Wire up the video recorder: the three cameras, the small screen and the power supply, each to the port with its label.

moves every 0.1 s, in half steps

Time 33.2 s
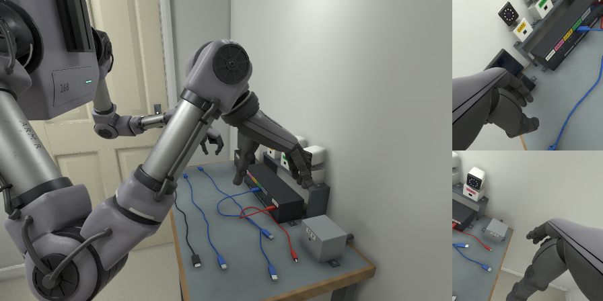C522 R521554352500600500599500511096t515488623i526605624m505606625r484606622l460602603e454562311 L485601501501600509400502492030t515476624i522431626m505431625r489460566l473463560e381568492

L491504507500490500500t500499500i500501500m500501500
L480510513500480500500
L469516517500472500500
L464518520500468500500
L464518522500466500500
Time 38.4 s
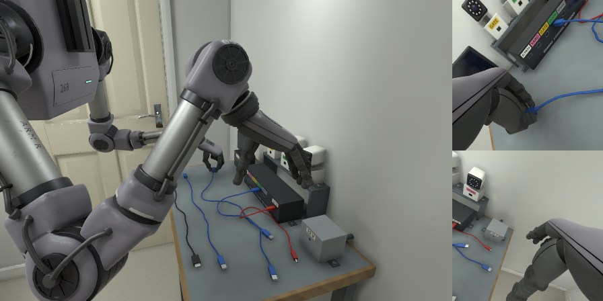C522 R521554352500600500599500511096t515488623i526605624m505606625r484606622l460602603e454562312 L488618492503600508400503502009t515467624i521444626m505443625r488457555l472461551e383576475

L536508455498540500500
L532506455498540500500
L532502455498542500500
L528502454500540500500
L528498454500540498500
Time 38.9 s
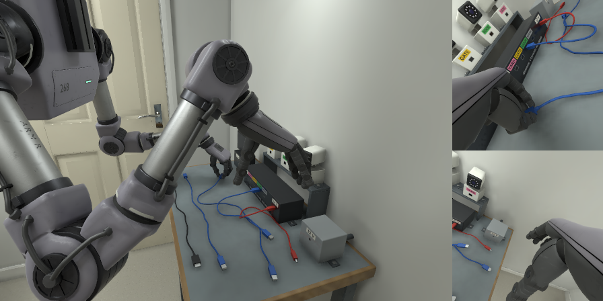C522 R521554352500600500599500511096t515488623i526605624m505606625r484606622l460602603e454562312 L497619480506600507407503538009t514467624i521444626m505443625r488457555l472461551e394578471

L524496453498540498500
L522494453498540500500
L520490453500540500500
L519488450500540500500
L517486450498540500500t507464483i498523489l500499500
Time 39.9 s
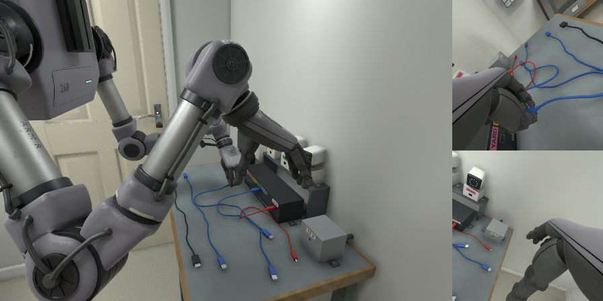C522 R521554352500600500599500511096t515488623i526605624m505606625r484606622l460602603e454562312 L507614453510600500459504591009t516467624i521444626m505443625r488457555l472460551e417578458

L537496474498528500500
L546502492500518500500m500515492
L546506504
L539508509500502500500
L521506508
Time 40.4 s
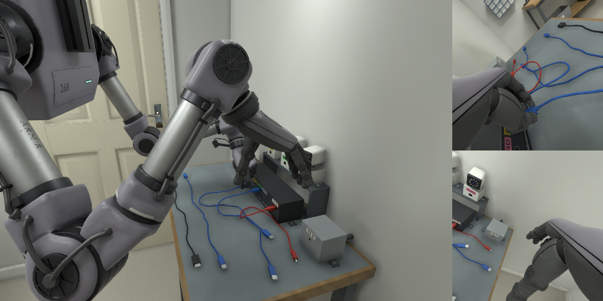C522 R521554352500600500599500511096t515488623i526605624m505606625r484606622l460602603e454562312 L518615452510600498470505595009t516467624i521444626m505443625r488457555l472460551e431573457

hold
L500500500
hold
L502500500
L506500499499500506500
L512498500496500511500
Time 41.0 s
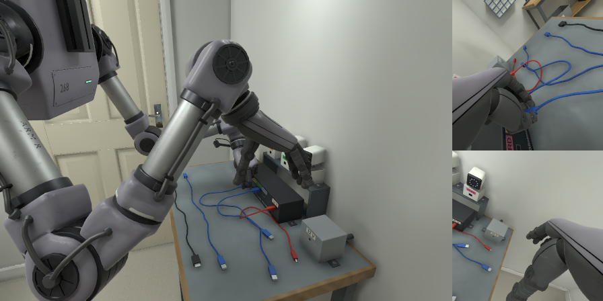C522 R521554352500600500599500511096t515488623i526605624m505606625r484606622l460602603e454562312 L518615452508600498470505595009t516467624i521444626m505443625r488457555l472460551e433572458

L518496501496502511500
L515498505497502508500
L511500504
L508500503
L506500503i498524488m500514493
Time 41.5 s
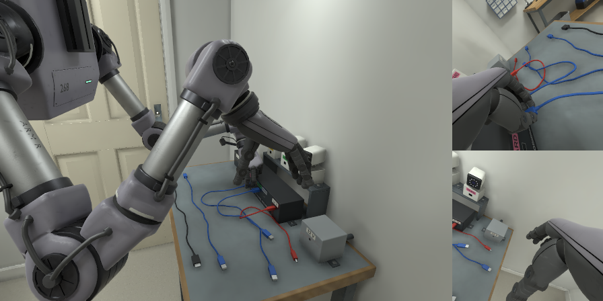C522 R521554352500600500599500511096t515488623i526605624m505606625r484606622l460602603e454562312 L521614453502600495471505595009t516467624i521444626m505443625r488457555l472460551e439569459

hold
L503498507
L505498507
hold
L504500499
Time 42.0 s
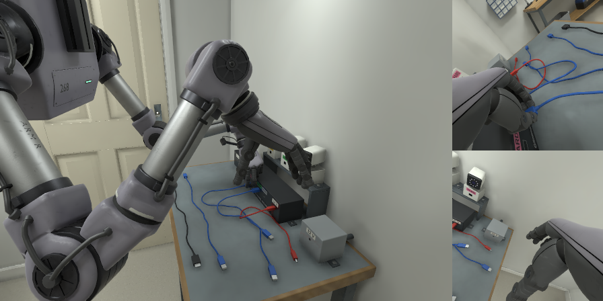C522 R521554352500600500599500511096t515488623i526605624m505606625r484606622l460602603e454562312 L522614453502600495471505595009t516467624i521443626m505443625r488457555l472460551e439569460

hold
hold
hold
L506498503
L508496503502502498500
L510498504t504465483
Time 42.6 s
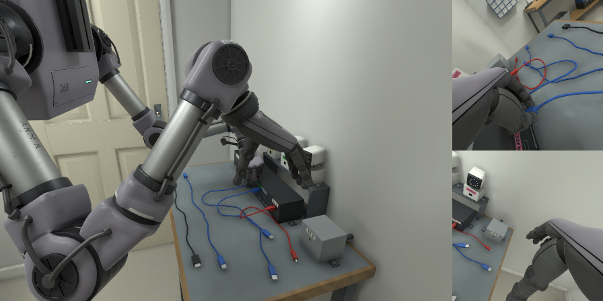C522 R521554352500600500599500511096t515488623i526605624m505606625r484606622l460602603e454562312 L522614453503600496471505596009t516467624i521443626m505443625r488457555l472460551e440568460

L512500502
L513500504500500498500
L511500506
L511498510
L512494510
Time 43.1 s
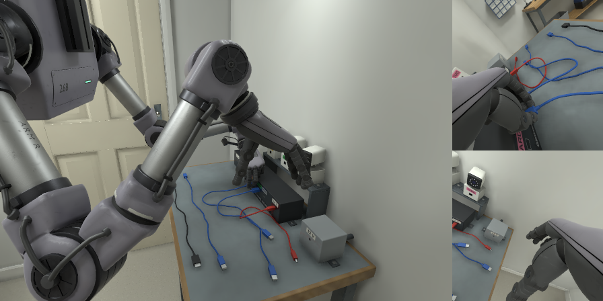C522 R521554352500600500599500511096t515488623i526605624m505606625r484606622l460602603e454562312 L523615454503600496472505596009t516467624i521443626m505443625r488457555l472460551e441568460

L515492509
L519492509
L521494510
L520496512
Lt503464482i498521490m500517490
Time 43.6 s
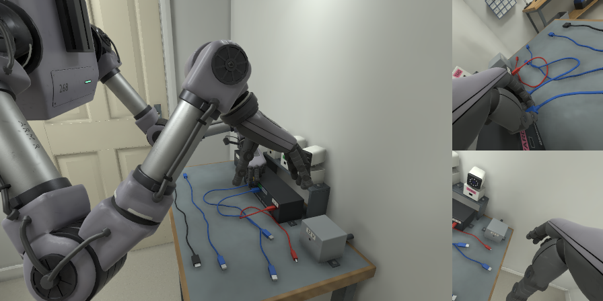C522 R521554352500600500599500511096t515488623i526605624m505606625r484606622l460602603e454562312 L525615454502600495472505596009t517467624i521443626m505443625r488457555l472460551e443567461

hold
hold
L506498503
L500498498
L498500498
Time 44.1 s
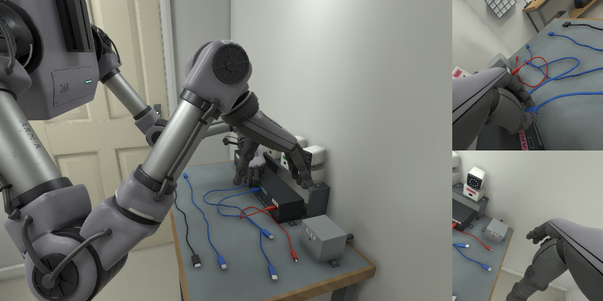C522 R521554352500600500599500511096t515488623i526605624m505606625r484606622l460602603e454562312 L524615454503600496472505596009t516467624i521443626m505443625r488457555l472460551e442567460

L498500498t503472488i499516493m500513493
Lt501490497i500506498m500504498
L502500500t501500500i500499500m500499500
Lt501500500
L500498500t500500499i500499500m500499500
L494482499i500499500
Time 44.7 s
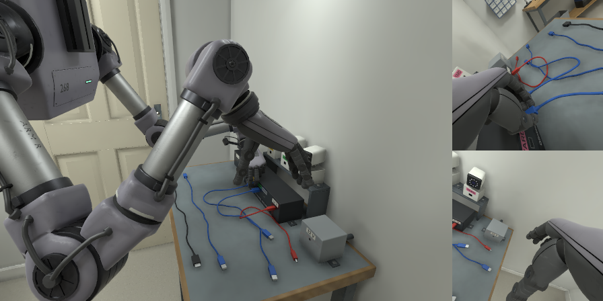C522 R521554352500600500599500511096t515488623i526605624m505606625r484606622l460602603e454562312 L524614454503600496472505596013t516470624i521441626m505441625r488457555l472460551e442567460

L483464495t500502500i500497500m500497500
L457452489t500505500i501492499m500493499r500501503l500501502
L433452487500496500500t499507501i501491500m500492500r500503506l500501504
L421464497500484500500t499504501r500502507l500501504
L425478512500472502500t499501501i500498500m500497501r500501506l500501504
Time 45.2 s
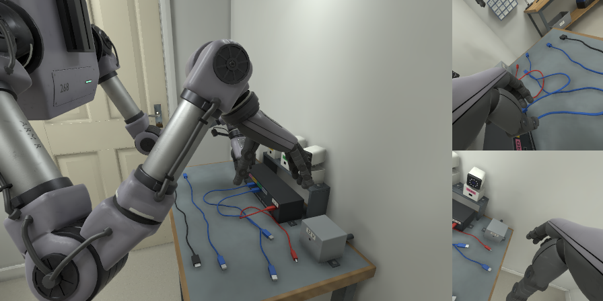C522 R521554352500600500599500511096t515488623i526605624m505606625r484606622l460602603e454562312 L514604452505600497469505595026t515475624i522433626m505434625r489459560l472461554e430574459

L435492524500464502500t500499500r500500504l500501504
L446500529502462502500r500500503l500501503
L454506533502462500500l500501502
L456506531502462500500
L456506531502462500500
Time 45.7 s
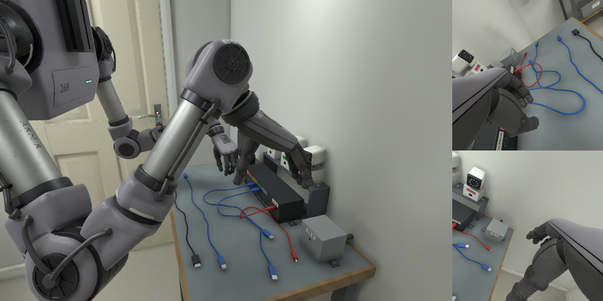C522 R521554352500600500599500511096t515488623i526605624m505606625r484606622l460602603e454562312 L498603460505600499438503579027t515474624i522432625m505432626r489460566l473462559e408578465

L456506531502460500500
L456504531502462500500
L456504531502462500500
L456506531502464500500
L456506531502464500500
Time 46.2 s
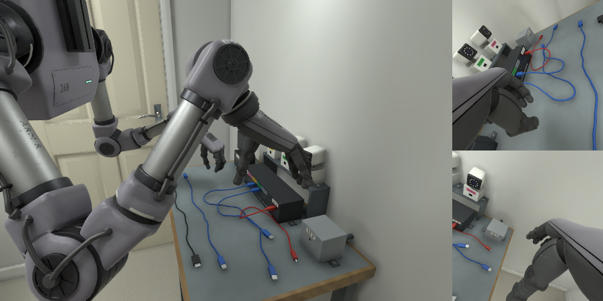C522 R521554352500600500599500511096t515488623i526605624m505606625r484606622l460602603e454562312 L487604468504600502415502552027t515474624i522432625m505432626r489460566l473462559e389578469

L456504533502462500500
L456504531502462500500
L456506531504462501500
L456506531504462501500
L456504531502462498500
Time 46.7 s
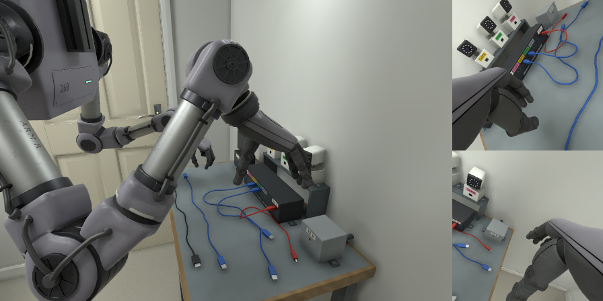C522 R521554352500600500599500511096t515488623i526605624m505606625r484606622l460602603e454562312 L475606476502600505402501521027t515474624i522432625m505432626r489460566l473462559e373575470

L456504533502462498500
L456506531502462500500
L456504531504462501500
L456506531504462501500
L456508531502462500500
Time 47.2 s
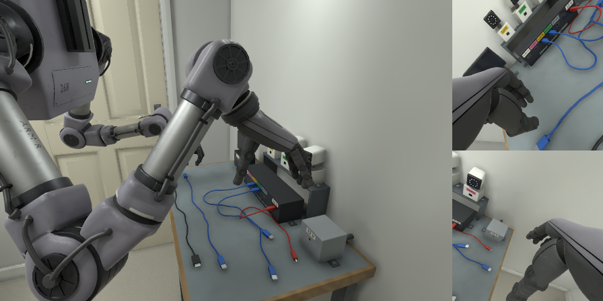C522 R521554352500600500599500511096t515488623i526605624m505606625r484606622l460602603e454562312 L464607485501600508401502487027t515474624i522432625m505432626r489460566l473462559e360569469

L460514530502464500500
L465518527502468500500
L477526516502480500500
L490528509
L498520502
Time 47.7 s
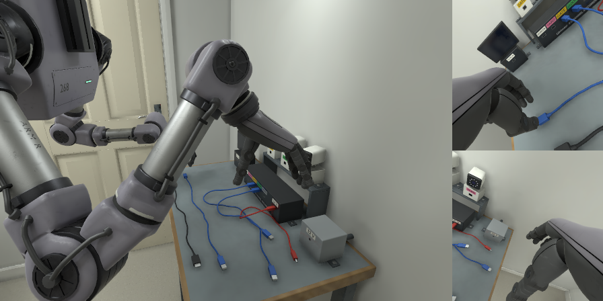C522 R521554352500600500599500511096t515488623i526605624m505606625r484606622l460602603e454562312 L457612490499600509406502465027t515474624i522432625m505432626r489460566l473462559e354566468

L500508500
hold
hold
L500522500
L500542502500498500500
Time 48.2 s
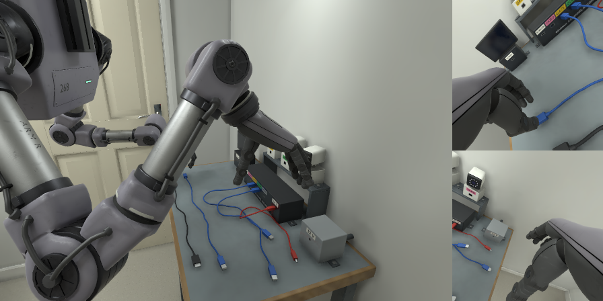C522 R521554352500600500599500511096t515488623i526605624m505606625r484606622l460602603e454562312 L457614490499600509406502465027t515474624i522432625m505432626r489460566l473462559e354567467

L498548502
L500538502
L500528500
L500520498t500498500i500502500m500502500
L500512500t500495500i500505500m500506500
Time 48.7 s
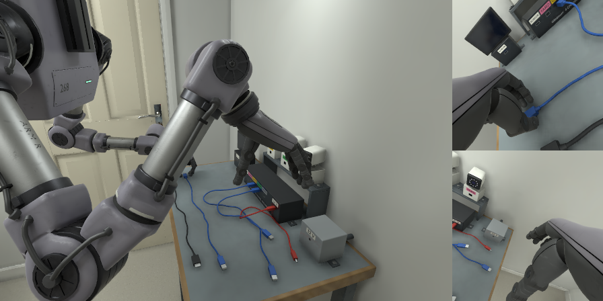C522 R521554352500600500599500511096t515488623i526605624m505606625r484606622l460602603e454562312 L456624491498600509407502464026t515474624i522433625m505433626r489460566l473462559e355568464

L500506500i500505500
Lt500495500i499506500m500506500
Lt500495500i499506500m500506500
Lt500495500i499506500m500506500
Lt500499500i499506500m500501500
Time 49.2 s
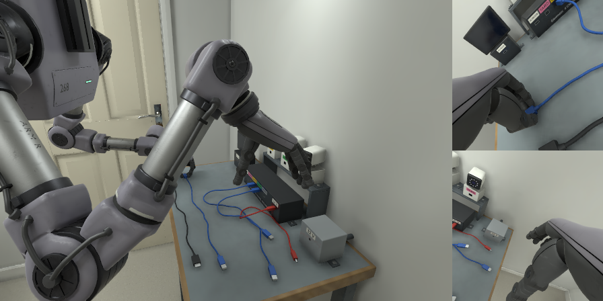C522 R521554352500600500599500511096t515488623i526605624m505606625r484606622l460602603e454562312 L456624490499600509407502464013t515469625i522441626m505441626r489460566l473462559e355568464

Lt501491497i500504498m500504497
Lt502476491i499511495m500511494r500500498l500500498
Lt504464483i499517492m500517491r500500497
Lt505462481i498519491m500518490l500500497
Li498520491m500519490r500500497
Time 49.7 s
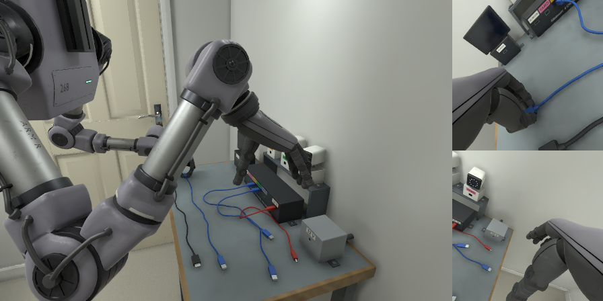C522 R521554352500600500599500511096t515488623i526605624m505606625r484606622l460602603e454562312 L456624491499600509407502464009t515466624i521442625m505442625r489460563l473462557e355568464

Lr500500497l500500498
Ll500500498
Lr500499497l500500498
L500494500
L500472500r500499497l500499498
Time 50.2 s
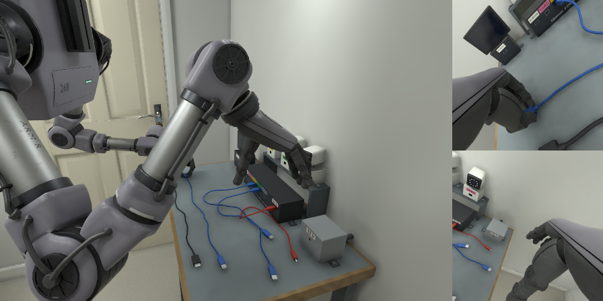C522 R521554352500600500599500511096t515488623i526605624m505606625r484606622l460602603e454562312 L456624490498600509407502464009t515466624i521442625m505442625r488459559l473462554e355568464

L504448499500504500500
L518442491500516500500
L530450481500530500500r500499499l500499499
L539470474500538500500
L541486472500540500500
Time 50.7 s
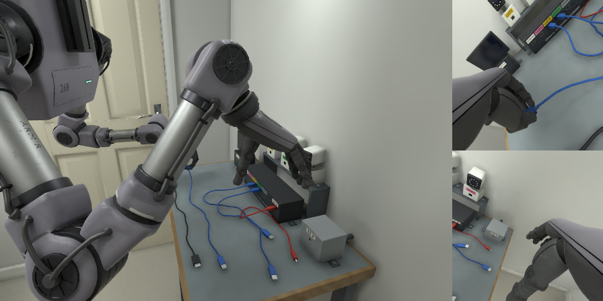C522 R521554352500600500599500511096t515488623i526605624m505606625r484606622l460602603e454562312 L460613488500600509402502478009t515466624i521442625m505442625r488458556l473461552e357568468

L541496472498540500500l500499499
L541500472498540500500
L541500474498540500500
L541500472498540500500
L541498472498542500500
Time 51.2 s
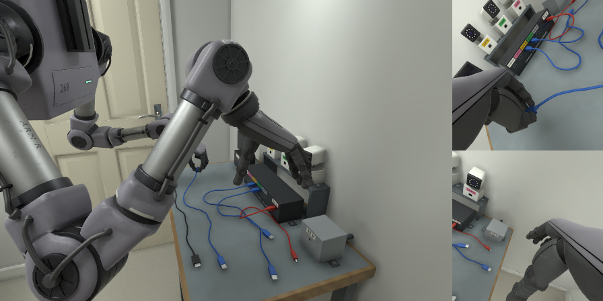C522 R521554352500600500599500511096t515488623i526605624m505606625r484606622l460602603e454562312 L471612481503600508401502514009t515466624i521442625m505442625r488457556l472460551e368572471

L543500473498542498500
L541500474498540498500
L539500474498540500500
L541498472500540500500
L543500473500540500500
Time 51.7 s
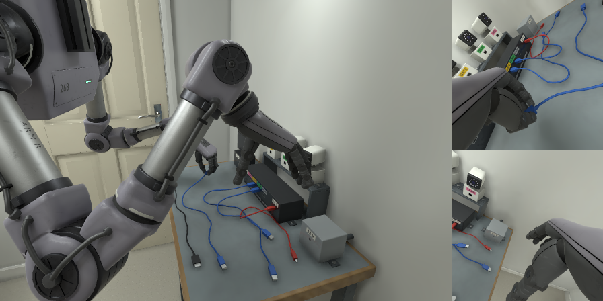C522 R521554352500600500599500511096t515488623i526605624m505606625r484606622l460602603e454562312 L483612473507600506414503552009t515466624i521442625m505442625r488457556l472460551e382576473

L543500471498540498500
L541500474498540500500
L539500474498540500500
L541500472498540500500
L541500474500540500500
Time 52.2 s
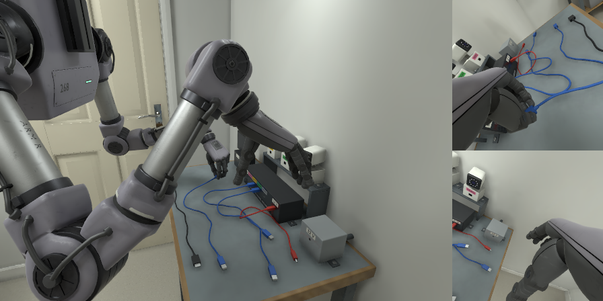C522 R521554352500600500599500511096t515488623i526605624m505606625r484606622l460602603e454562312 L494612466509600502439504579009t515466624i521442625m505442625r488457556l472460551e399578471

L543500475500538500500
L549500476498538498500
L550502480498536500500
L554506491500528500500
L555508501500518500500
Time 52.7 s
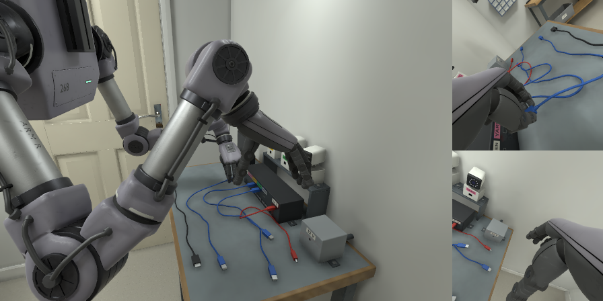C522 R521554352500600500599500511096t515488623i526605624m505606625r484606622l460602603e454563312 L505613460509600498465505594009t515466624i521442625m505442625r488457556l472460551e420576467

L549510508
L538508513
L521506508
hold
hold
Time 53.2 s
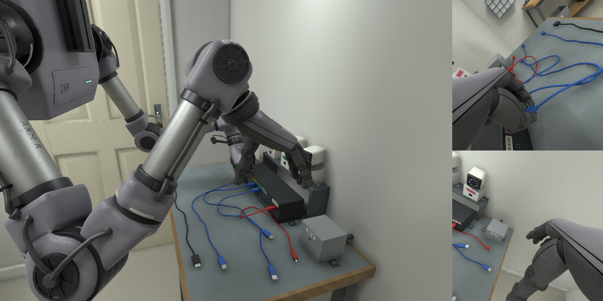C522 R521554352500600500599500511096t515488623i526605624m505606625r484606622l460602603e454562312 L515615462509600498470505595009t515466624i521442625m505442625r488457556l472460551e429573467

hold
L506498501502500500500
L512498500504502501500
L516498501
L512500502
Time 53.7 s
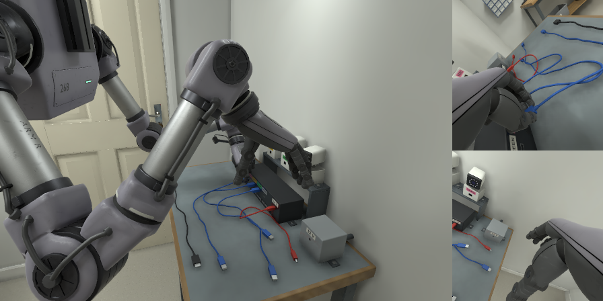C522 R522554352500600500599500511096t515488623i526605624m505606625r484606622l460602603e454562312 L517614462509600499471503596009t515466624i521442625m505442625r488457556l472460551e431572466

L510500504
L508500503
L506500503
L503500505
L503498507
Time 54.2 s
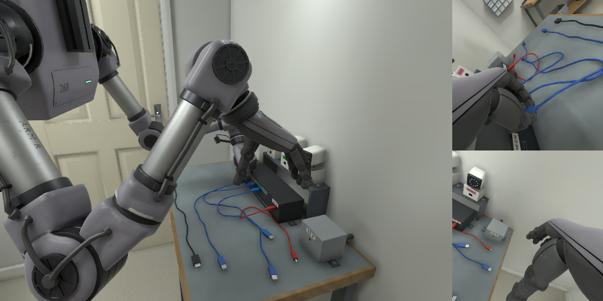C522 R521554352500600500599500511096t515488623i526605624m505606625r484606622l460602603e454562312 L518615463509600499471503596009t515466624i521442625m505442625r488457556l472460551e433571466

L505498509
L503500505
L502500498
Lt507464482
hold
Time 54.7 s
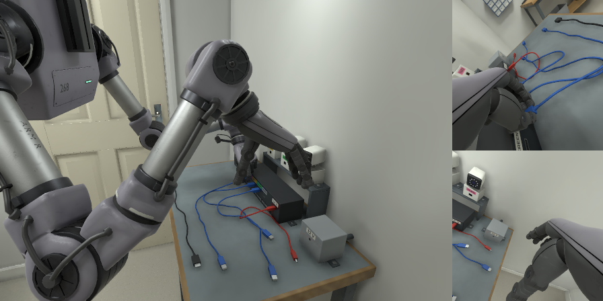C522 R521554352500600500599500511096t515488623i526605624m505606625r484606622l460602603e454562312 L519615464509600500471503596009t514466624i521442625m505442625r488457556l472460551e433571467

hold
hold
hold
hold
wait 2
L504498503503502496500
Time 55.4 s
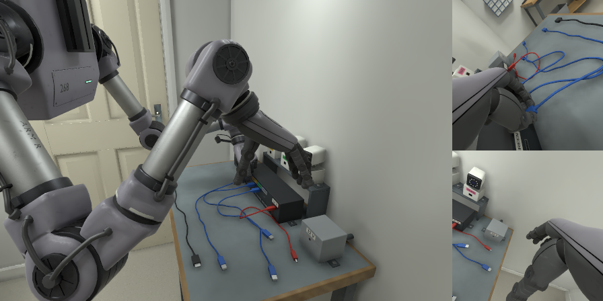C522 R521554352500600500599500511096t515488623i526605624m505606625r484606622l460602603e454562312 L519614463509600499471503596009t516466624i521442625m505443625r488457556l472460551e433571467

L506498503503502494500
L508498503503502494500
L508500503
L509502506
L511500508
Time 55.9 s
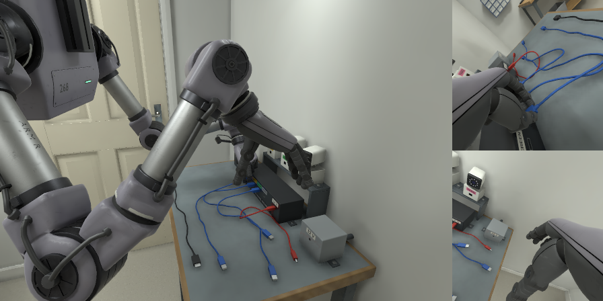C522 R521554352500600500599500511096t515488623i526605624m505606625r484606622l460602603e454562312 L520615464512599501473503596009t517466624i521442625m505443625r488457556l472460551e434571466

L511498510
L510496512
L512494510
L514492511t503464482i498521490m500518490
L516494511
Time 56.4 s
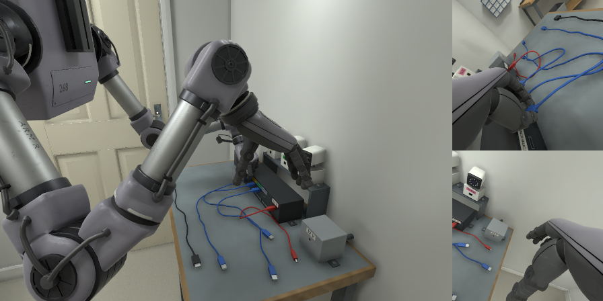C522 R521554352500600500599500511096t515488623i526605624m505606625r484606622l460602603e454562312 L520614464511599500473503596008t517466624i521442625m505443625r488457556l472460551e435570467

L516496511
L516496511
hold
hold
L506498503
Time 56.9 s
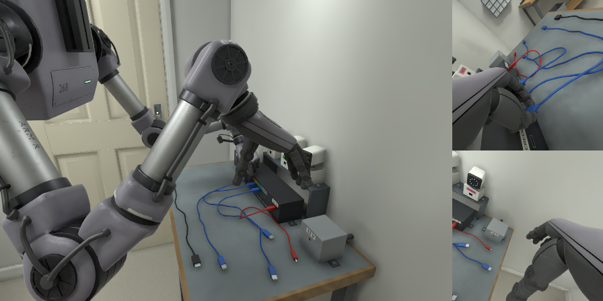C522 R521554352500600500599500511096t515488623i526605624m505606625r484606622l460602603e454562312 L521615464511599500473503596009t517466624i521442625m505442625r488457556l472460551e436569467

L500500500
L498500498
L496500497t502472488i499516493m500514493
L500500500t501490497i500505498m500505498
L502500500t501500500i500499500m500499500
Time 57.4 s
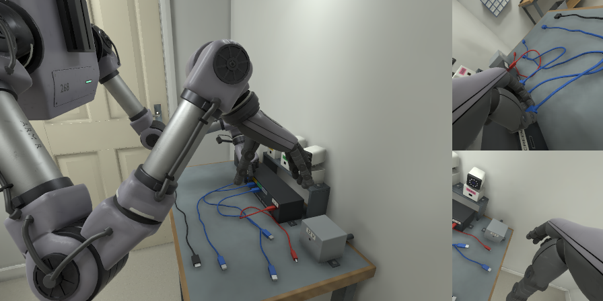C522 R522554352500600500599500511096t515488623i526605624m505606625r484606622l460602603e454562312 L521615464512599501472502596010t515467624i521442625m505442625r488457556l472460551e435570466

Lt501500500
L500498500t500500499i500499500m500499500
L494482499t500500499
L483464495t500502500i500497500m500497500
L457452489t500505500i501494500m500493500r500501503l500501502
